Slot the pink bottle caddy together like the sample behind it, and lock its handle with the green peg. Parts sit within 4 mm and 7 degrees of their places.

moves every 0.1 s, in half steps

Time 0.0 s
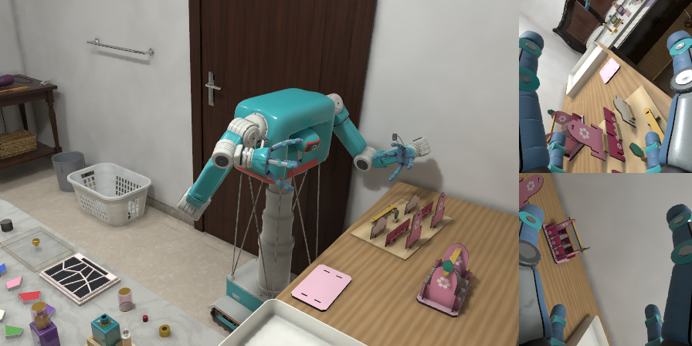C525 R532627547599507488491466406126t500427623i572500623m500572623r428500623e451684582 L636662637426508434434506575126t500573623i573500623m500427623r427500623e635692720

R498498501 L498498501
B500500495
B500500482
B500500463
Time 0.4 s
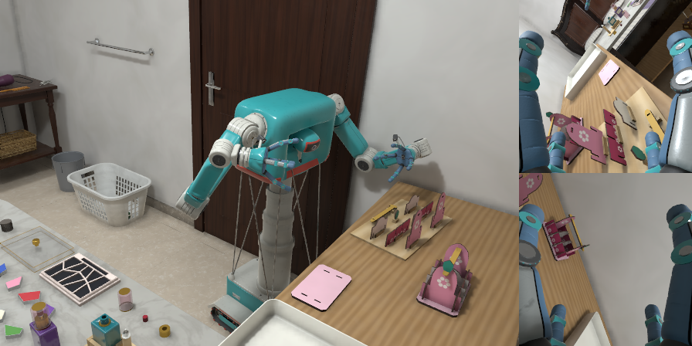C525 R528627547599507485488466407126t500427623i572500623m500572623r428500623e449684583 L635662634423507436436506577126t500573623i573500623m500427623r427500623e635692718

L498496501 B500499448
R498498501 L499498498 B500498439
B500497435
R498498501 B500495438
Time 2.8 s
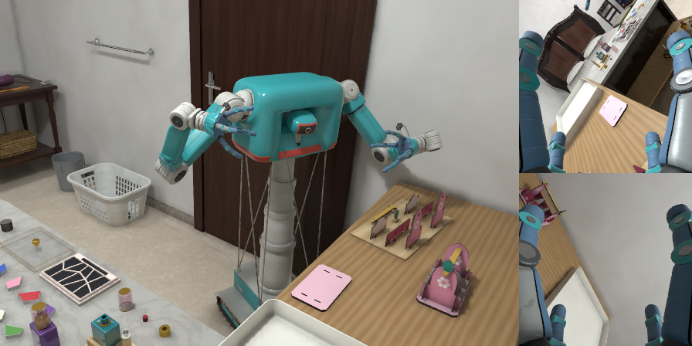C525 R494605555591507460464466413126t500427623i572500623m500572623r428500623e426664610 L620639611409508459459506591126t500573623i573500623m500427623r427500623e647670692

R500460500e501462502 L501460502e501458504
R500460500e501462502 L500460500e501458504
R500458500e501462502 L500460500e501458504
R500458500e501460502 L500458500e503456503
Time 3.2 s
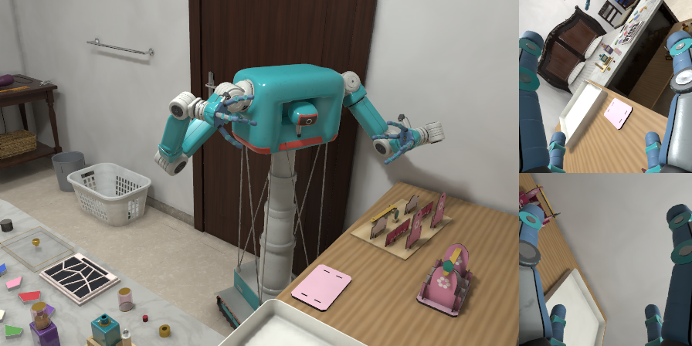C525 R494597555591507460464466413126t500427623i572500623m500572623r428500623e427655610 L620631611409508459459506591126t500573623i573500623m500427623r427500623e647661693

R499462503e502464506 L499462503e502458506
R499474503e504474509 L499472503e498466507
Re503488507 Le500482504
R500496500 L500496500
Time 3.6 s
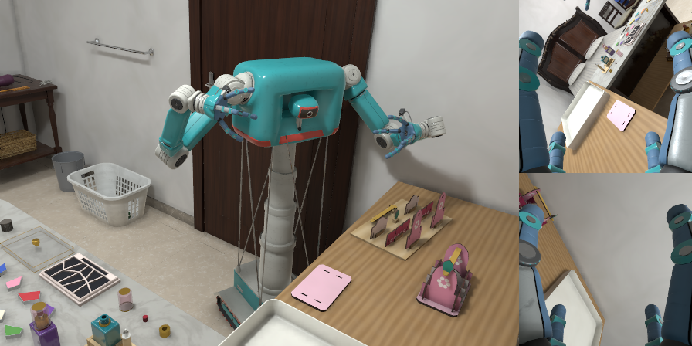C525 R494593555591507460464466413126t500427623i572500623m500572623r428500623e427649612 L620627611409508459459506591126t500573623i573500623m500427623r427500623e647653694

hold
hold
hold
R497496503 L498496501
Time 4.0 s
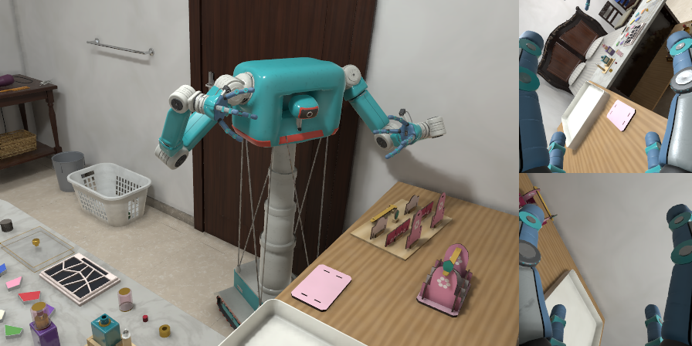C525 R494592555591507460464466413126t500427623i572500623m500572623r428500623e427649612 L620627611409507459459506591126t500573623i573500623m500427623r427500623e647653694

B500500497
B501500491
B501500481
B501500472
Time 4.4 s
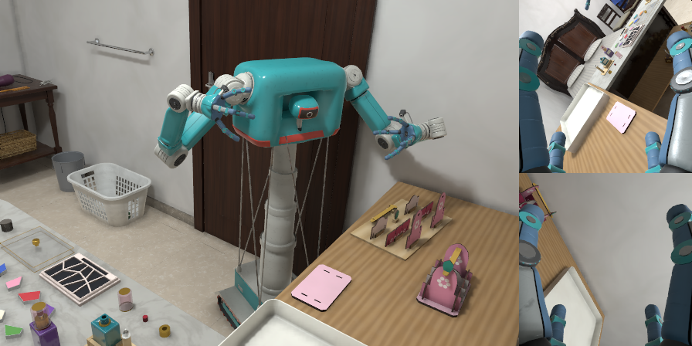C525 R491593556590507457462466414126t500427623i572500623m500572623r428500623e426649614 L619627608408507461462506592126t500573623i573500623m500427623r427500623e648653691

B502499464
R496496501 L498496501 B502498458
B502497452
L499498498 B503496446
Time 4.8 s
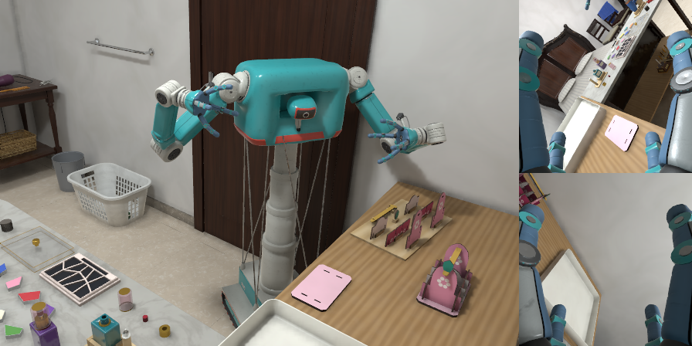C525 R475592563583507445450466420126t500427623i572500623m500572623r428500623e419649627 L609626597404507474474506596126t500573623i573500623m500427623r427500623e649653677

R499498503 B503494443
B503493439
B504491433
B506490429
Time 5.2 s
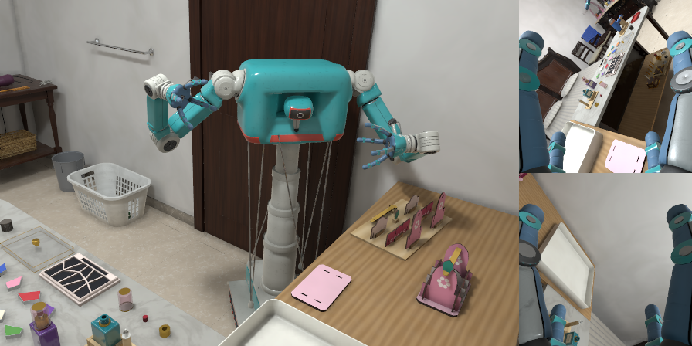C525 R454592577571507430435466432126t500427623i572500623m500572623r428500623e413649650 L592626583400507494494506600126t500573623i573500623m500427623r427500623e648653654

L497498499 B506488429
B506487429
R501496502 B505485427
B505482429
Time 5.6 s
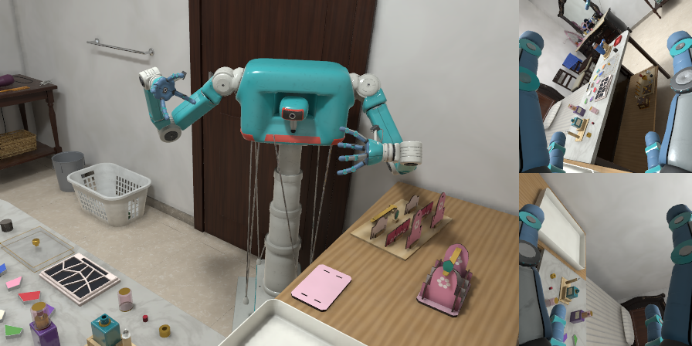C525 R433592597552507415421466449126t500427623i572500623m500572623r428500623e410649678 L569626570402507518518506598126t500573623i573500623m500427623r427500623e640653626

B505480427
B505479426
B505476432
B504474437
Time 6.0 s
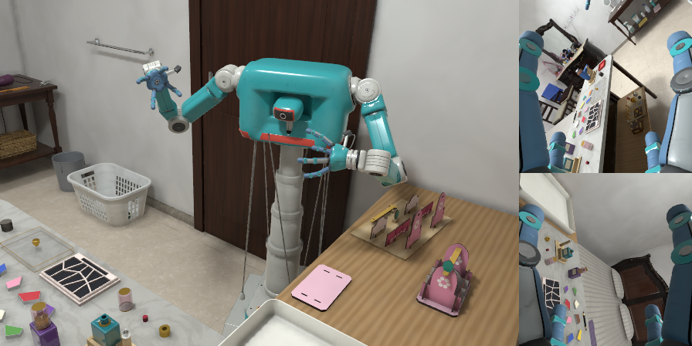C525 R416592623528507404411466471126t500427623i572500623m500572623r428500623e416649708 L540626562410507543543506590126t500573623i573500623m500427623r427500623e624653598

B504472441
B503470443
B502468447
B501466453
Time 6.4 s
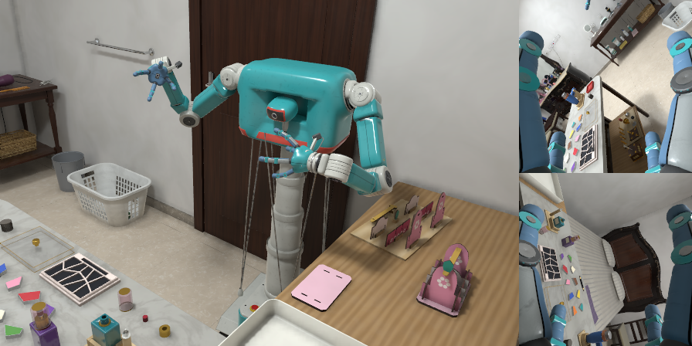C525 R408592647507507400406466491126t500427623i572500623m500572623r428500623e426649730 L516627561421508561561506579126t500573623i573500623m500427623r427500623e605653578

B501464457
B501462464
B500461471
B499459478
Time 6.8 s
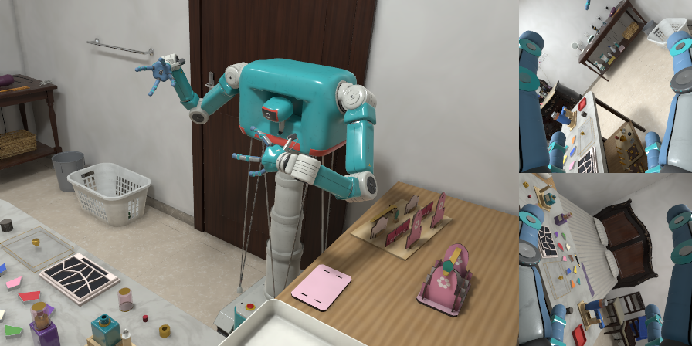C525 R405592663493507400406466504126t500427623i572500623m500572623r428500623e436649745 L500627563430508571572506569126t500573623i573500623m500427623r427500623e588653565

R502498499 B499458478
R503496503 B499458473
B499457479
B500456482
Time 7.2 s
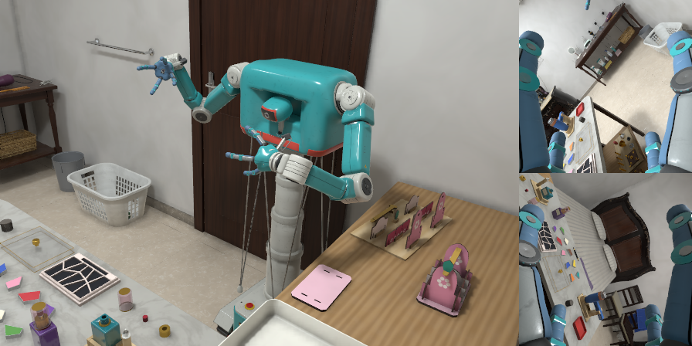C525 R405592668489507401406466508126t500427623i572500623m500572623r428500623e440649748 L496627564433508574575506566126t500573623i573500623m500427623r427500623e584653563

hold
B508455492
B520455499
R494500496 B534456515
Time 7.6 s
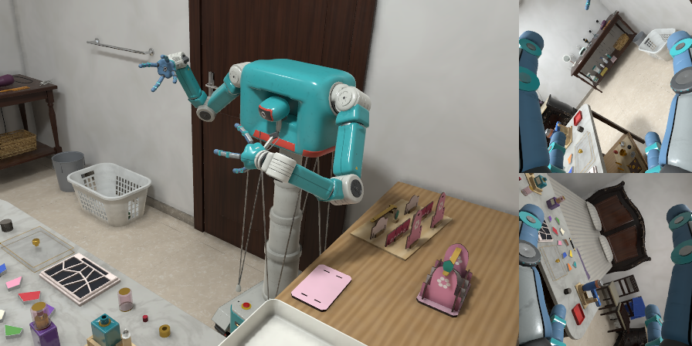C525 R403592675482506402407466515126t500427623i572500623m500572623r428500623e443649753 L486626565438508578579506561126t500573623i573500623m500427623r427500623e574653558

L496502491 B544458523
B553459524
R501498502 B561460524
R498500501 B566461524
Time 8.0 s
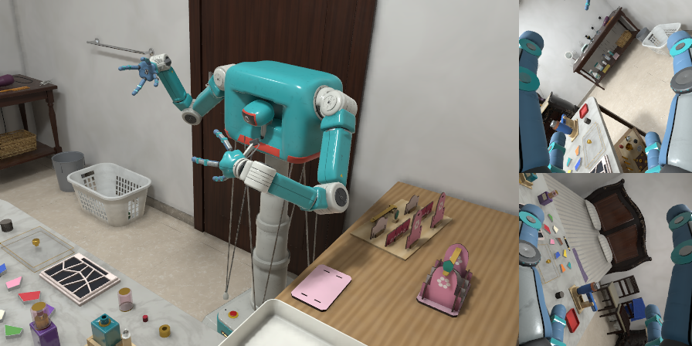C525 R387592658482507402407466514126t500427623i572500623m500572623r428500623e429649738 L471626548438508578579506561126t500573623i573500623m500427623r427500623e560653543

B569462525
B569463525
B566465525
B560465526
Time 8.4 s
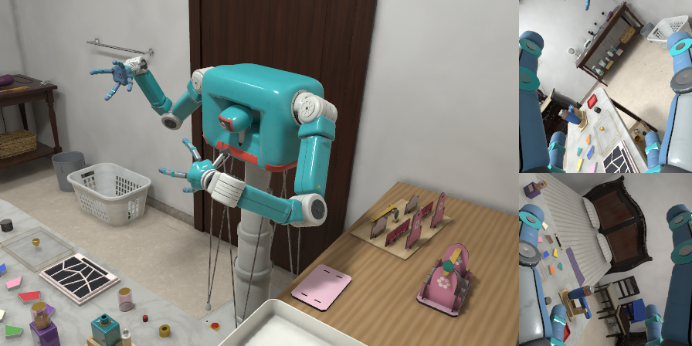C525 R367593638482507402407466514126t500427623i572500623m500572623r428500623e410649719 L451627529438508578579506561126t500573623i573500623m500427623r427500623e541653524

B553466526
B543467526
B531467526
B519467526
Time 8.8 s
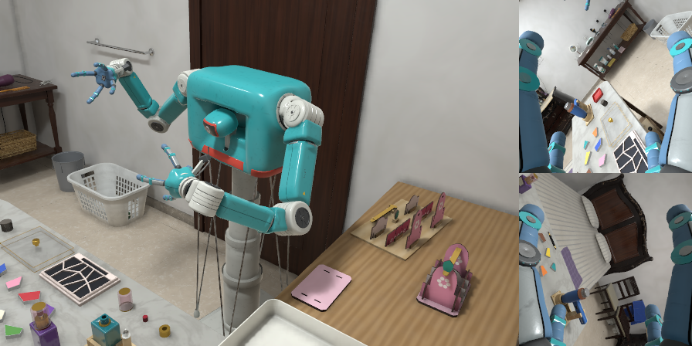C525 R357593628482507402407466514126t500427623i572500623m500572623r428500623e398649707 L441627518439507579579506561126t500573623i573500623m500427623r427500623e529653512

B510467529
B505468532
B503469526
R499498498 L499500498 B503470524
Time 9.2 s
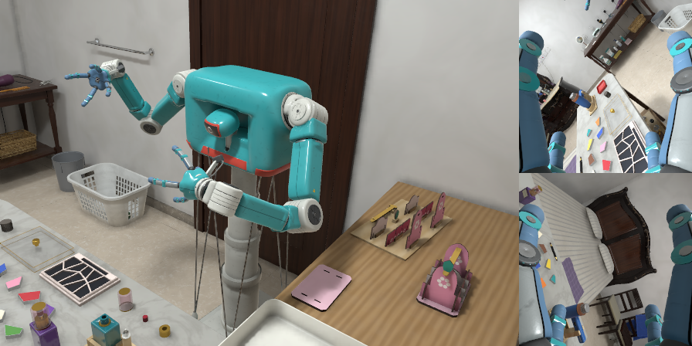C525 R357592617491507401406466506126t500427623i572500623m500572623r428500623e390649699 L450626515432507573573506568126t500573623i573500623m500427623r427500623e537653515

B504470533
L503498501 B503471545
B502472555
R501498497 B502473558
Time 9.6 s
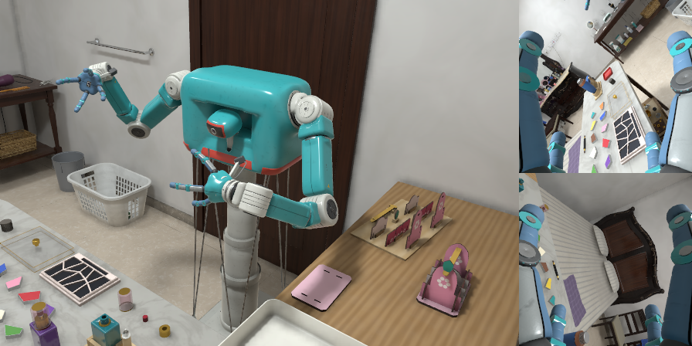C525 R358592599505507400406466493126t500427623i572500623m500572623r428500623e380649686 L465627511422507562563506578126t500573623i573500623m500427623r427500623e549654523

L500496500 B502475561
B501476571
R501498497 B500477577
L503498501 B500479577
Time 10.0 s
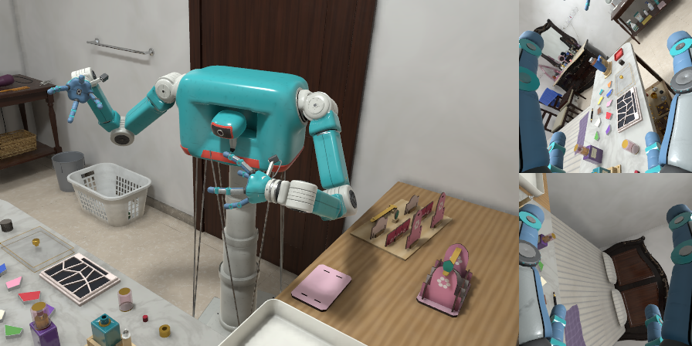C525 R365592572526507404410466473126t500427623i572500623m500572623r428500623e368649663 L487626509411508545545506589126t500573623i573500623m500427623r427500623e567653538

B499482577
B498483582
B498485582
B498488577
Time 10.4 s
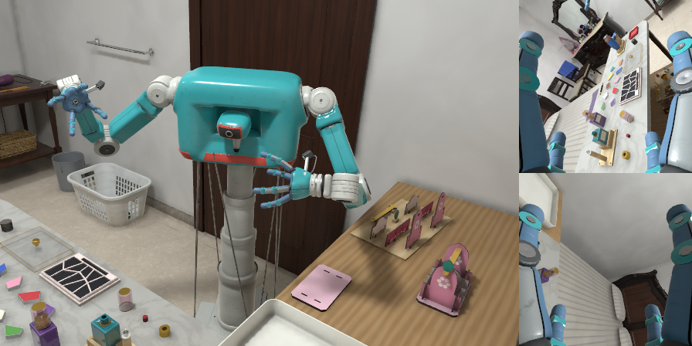C525 R378592545547507412419466453126t500427623i572500623m500572623r428500623e360649634 L512626512403507523523506597126t500573623i573500623m500427623r427500623e583653559

R500498500 L500498500 B497490576
B497492574
B497494566
B498497559
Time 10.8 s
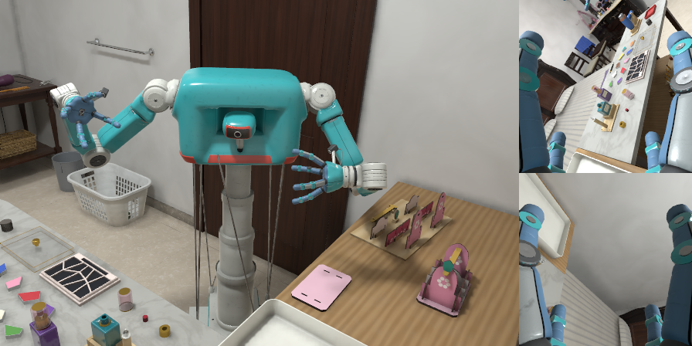C525 R395592524565507424430466437126t500427623i572500623m500572623r428500623e359649607 L533626520400508502502506600126t500573623i573500623m500427623r427500623e593653581

B499498553
L499498498 B499500548
B499501541
R499498503 B500502530
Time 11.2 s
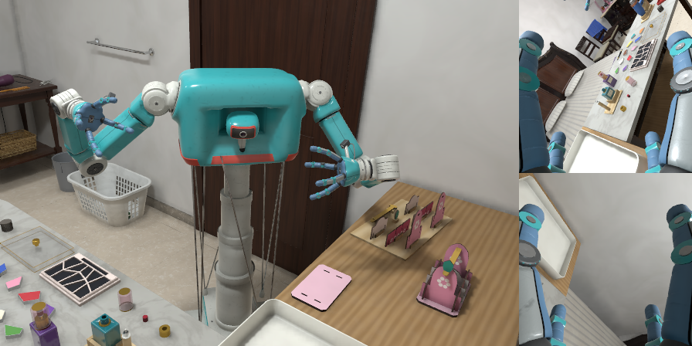C525 R407592513574507433439466429126t500427623i572500623m500572623r428500623e361649589 L545626527401507489489506599126t500573623i573500623m500427623r427500623e596653597

B501503521
R498498501 B501504512
L498498501
hold
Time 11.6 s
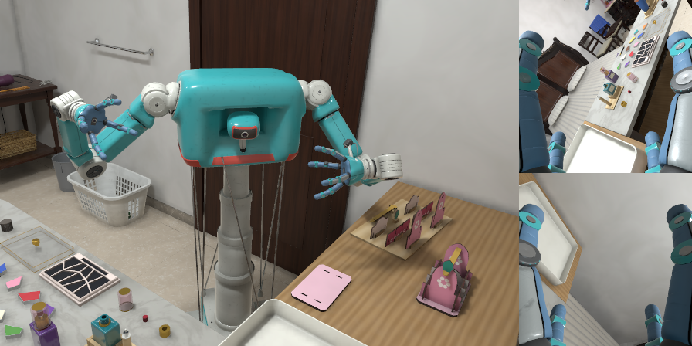C525 R410592511576507435441466427126t500427623i572500623m500572623r428500623e362649584 L547627528401507486486506599126t500573623i573500623m500427623r427500623e597653601

hold
hold
R500498500
hold
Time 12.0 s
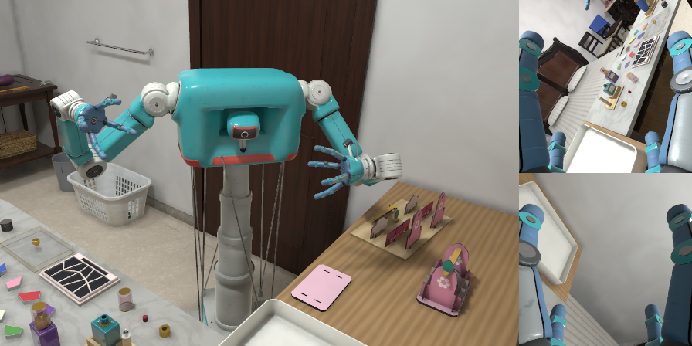C525 R410592511576507435441466427126t500427623i572500623m500572623r428500623e362649584 L547627528401507486486506599126t500573623i573500623m500427623r427500623e597653600

hold
hold
L500498500
hold
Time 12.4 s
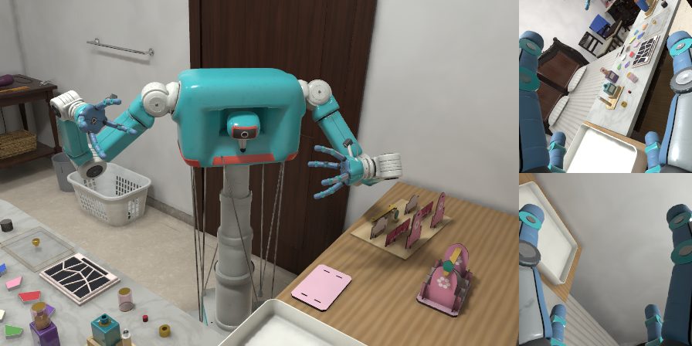C525 R410592511576507435441466427126t500427623i572500623m500572623r428500623e362649584 L547627528401508486486506599126t500573623i573500623m500427623r427500623e597653600

B500500500
L497498499499498498500
L496502489500496496500
L493506481500492494500
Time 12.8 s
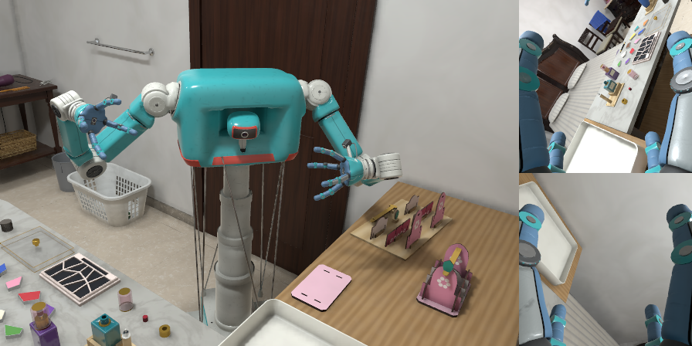C525 R410592510576507435441466427126t500427623i572500623m500572623r428500623e362649584 L546627526402510484484506599126t500573623i573500623m500427623r427500623e597653600

L490510474500488489500
L487512466499486485500e510488492
L489514459496482482500e514484491
L491516452495478481500e509486490
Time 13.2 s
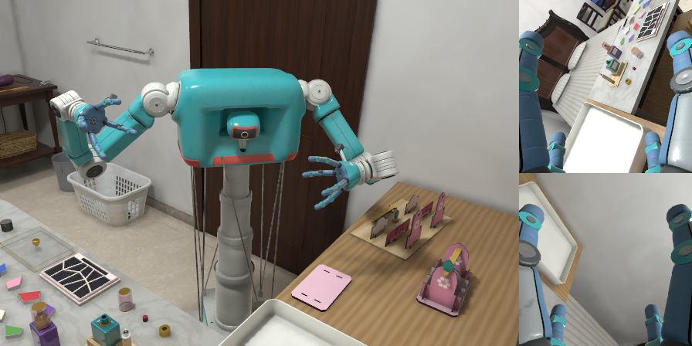C525 R410592511576507435441466427126t500427623i572500623m500572623r428500623e362649584 L544631518406520472474510596126t500573623i573500623m500427623r427500623e598651598

L492516445492476478500e508484486
L495518440488474475500e509480484
L499516436483472472500e511478485
L503510435478470470500e513476482
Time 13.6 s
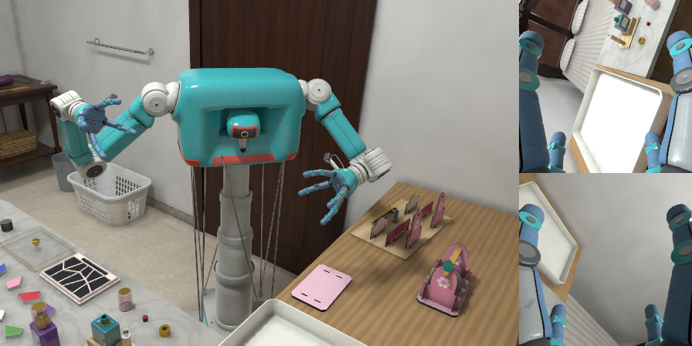C525 R410592511576507435441466427126t500427623i572500623m500572623r428500623e362649584 L544636504419534452459527587126t500573623i573500623m500427623r427500623e600647594

L504504432471472468500e513474482
L507496433466472466500e514472482
L508484435459474466500e514470482
L506472442452480464500e513468482
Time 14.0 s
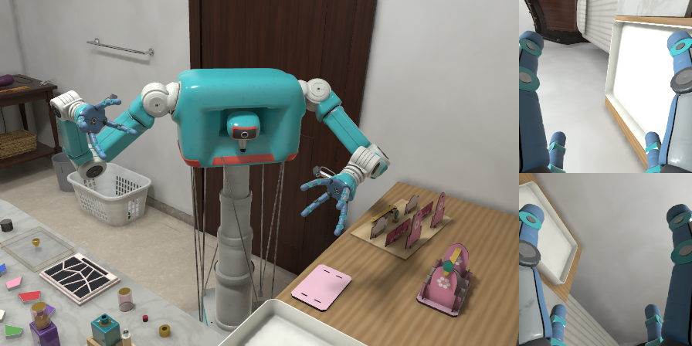C525 R410592511576507435441466427126t500427623i572500623m500572623r428500623e362649584 L546634488440534428455560566126t500573623i573500623m500427623r427500623e603640590

L501462451447484462500e513464482
L492452460441490462500e514464482
L479444474437500462500e515462484
L468442489434508461500e513460484
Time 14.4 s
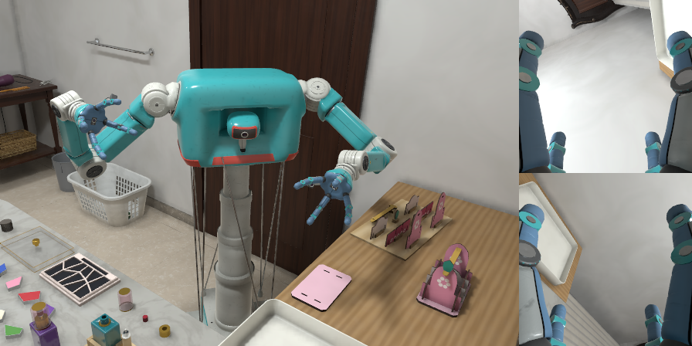C525 R410592511576507435441466427126t500427623i572500623m500572623r428500623e362649584 L543623480450513414475593529126t500573623i573500623m500427623r427500623e606632586

L453444507433516459500e513458484
L441448524432526455500e513456484
L431454539430534450500
L426466553428542446500
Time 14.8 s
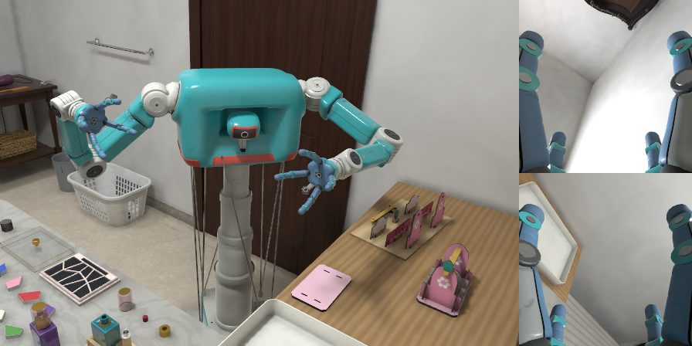C525 R410592511576507435441466427126t500427623i572500623m500572623r428500623e362649584 L529613486433491426511597478126t500573623i573500623m500427623r427500623e609623583

L427488568431548443500e510448486
L436514580436554439500e508450488
L448544588444558436500e510450492
L469568593451560433500e507450491
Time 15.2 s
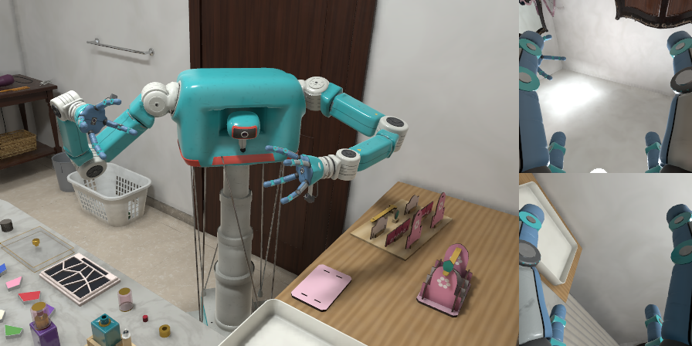C525 R410592511576507435441466427126t500427623i572500623m500572623r428500623e362649584 L516619504407503463530564430126t500573623i573500623m500427623r427500623e611612580

L494588592459560430500e509446495
L522602586465562425500e507450497
L553610578474560424500e506452498
L584608569482556423500e503452497
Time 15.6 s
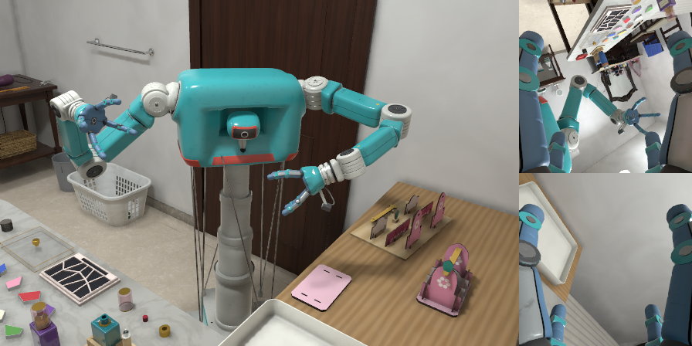C525 R410592511576507435441466427126t500427623i572500623m500572623r428500623e362649584 L523643523414550500518531406126t500573623i573500623m500427623r427500623e612601579

L608598560487552421500e504452500
L630584549494548421500e500452500
L646566541498542422500e500454500
L658544533502536425500e501458502
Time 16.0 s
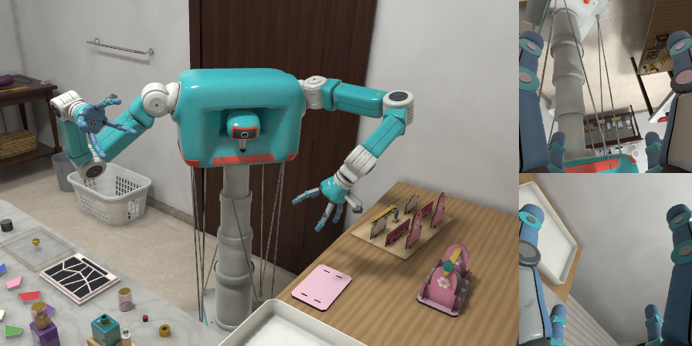C525 R410592511576507435441466427126t500427623i572500623m500572623r428500623e362649584 L554661534460589521499522402126t500573623i573500623m500427623r427500623e613591580

L663526530507532427500e501466504
L667510529511526427500e503468507
L670498532516518428500
L666482538520512433500
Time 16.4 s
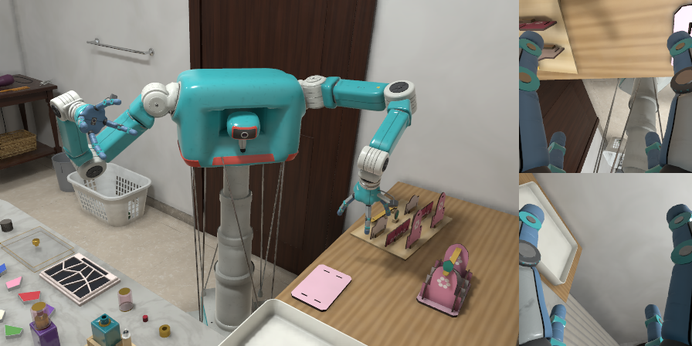C525 R410592511576507435441466427126t500427623i572500623m500572623r428500623e362649584 L593663541515593533497533406126t500573623i573500623m500427623r427500623e615583582

L654470540522508438500
L640464543521504443500
L621462549522500451500
L601468552523496459500
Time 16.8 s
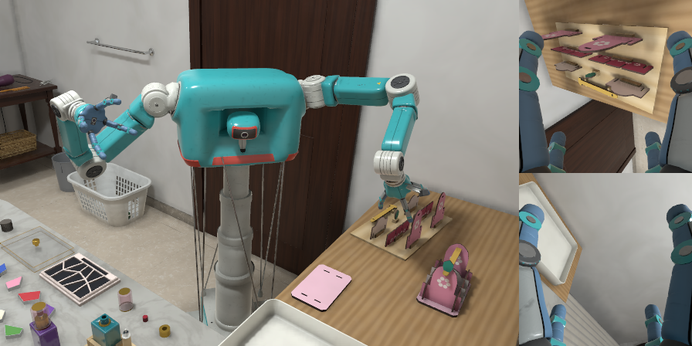C525 R410592511576507435441466427126t500427623i572500623m500572623r428500623e362649584 L623656551549573546511548413126t500573623i573500623m500427623r427500623e616579586

L579476551520494469500
L560482546518494478500
L542488538513494484500
L528492528511494489500
